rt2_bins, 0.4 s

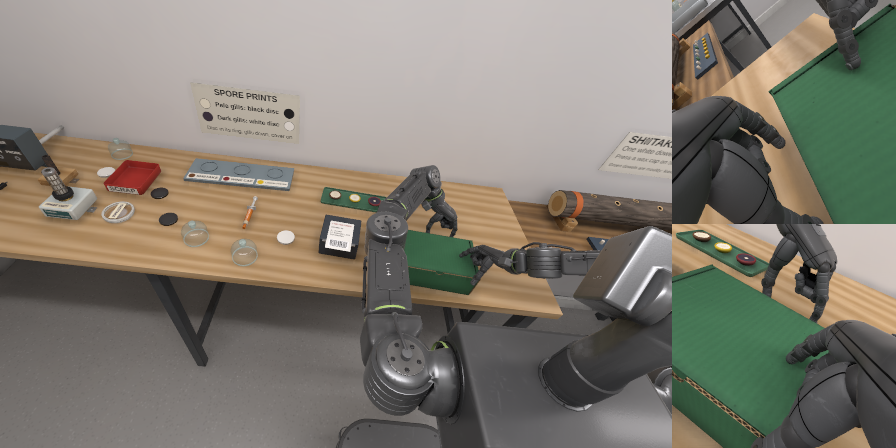R 454 -67 95, -5 43 -90, 99 12 0, 56, tips 12 -7 104, 14 87 104, 5 36 63, -8 34 56, -17 32 50. L 598 -16 80, -15 1 -99, 6 100 0, 43, tips 13 -1 104, 13 -77 106, 5 -36 62, -8 -34 56, -18 -33 50. Base. Camera -116 341 784, 71 -2 -71, 6 -99 9

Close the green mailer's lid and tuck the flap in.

0 129 128 133 128 128 128 80 128 128 128 127 128 128 128 128 128 128 128 128 128 128 128 129 128 132 128 128 128 119 128 128 128 128 128 128 128 128 128 128 128 128 128 128 128 128 128 128
